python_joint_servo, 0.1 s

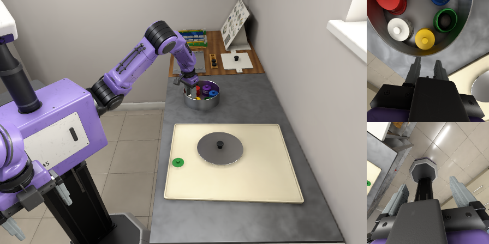R joints 148 39 64 106 97 115 -160, 401 -137 370, 0 0 -100, 0 -100 0, 94. L joints 146 35 -86 105 63 -51 -28, 86 695 104, 2 9 -100, 99 -16 0, 32. Torso joints 782. Base. Camera 840 -132 857, -54 54 -64, 74 67 -6
right.servo_j([2.588, 0.683, 1.124, 1.853, 1.692, 2.003, -2.790])
right.gripper.move(0.094)
left.servo_j([2.556, 0.609, -1.503, 1.824, 1.092, -0.894, -0.492])
left.gripper.move(0.032)
torso.move(0.782)
base.move(0.000, 0.000, 0.000)

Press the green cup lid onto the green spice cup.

right.servo_j([2.589, 0.683, 1.125, 1.851, 1.693, 2.005, -2.792])
left.servo_j([2.601, 0.532, -1.472, 1.942, 1.075, -0.815, -0.721])
